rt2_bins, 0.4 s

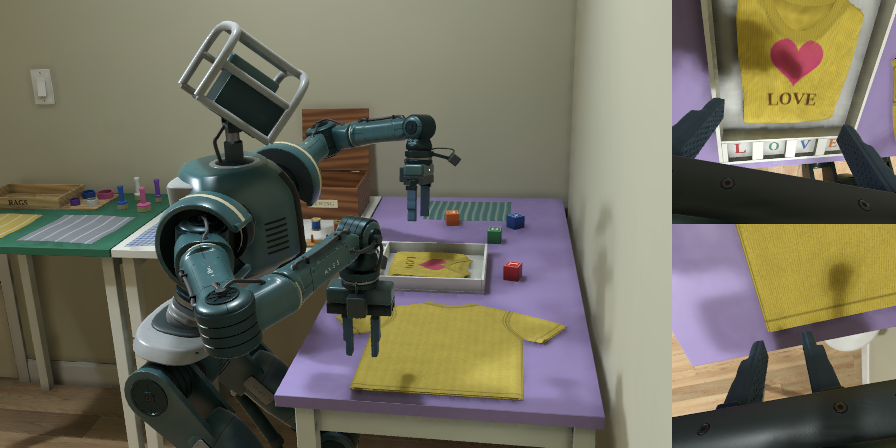R 334 -225 859, -1 0 -100, 100 5 -1, 34. L 333 384 916, 1 -20 -98, -9 -98 20, 110. Base. Camera 646 -1453 1497, -26 92 -31, 96 26 -5

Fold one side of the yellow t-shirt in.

0 128 128 128 128 128 128 177 137 60 111 93 119 84 0 128 128 128
